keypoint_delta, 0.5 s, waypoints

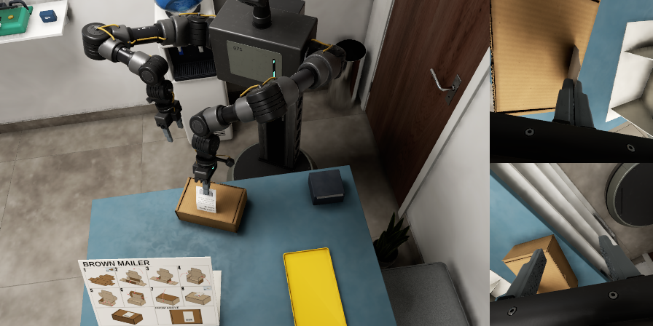R -364 1277 964, 7 98 -18, 39 14 91, 70. L -235 1316 721, -11 91 -39, -24 -41 -88, 0. Base. Camera 1489, -6 84 53, 100 7 0

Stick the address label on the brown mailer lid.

R500500501 L511551538498498497501502505 B500500500
